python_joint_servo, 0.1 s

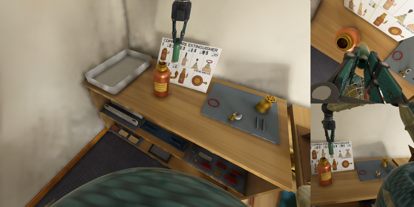R joints 137 3 37 73 -27 -74 36, 833 39 383, 0 0 -100, 0 -100 0, 19. Torso joints 569. Camera 128 15 656, 66 13 -74, 20 -98 0
arm.servo_j([2.395, 0.050, 0.654, 1.278, -0.479, -1.286, 0.633])
arm.gripper.move(0.019)
torso.move(0.569)

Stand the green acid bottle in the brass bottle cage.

arm.servo_j([2.393, -0.007, 0.681, 1.233, -0.452, -1.308, 0.664])
arm.gripper.move(0.010)
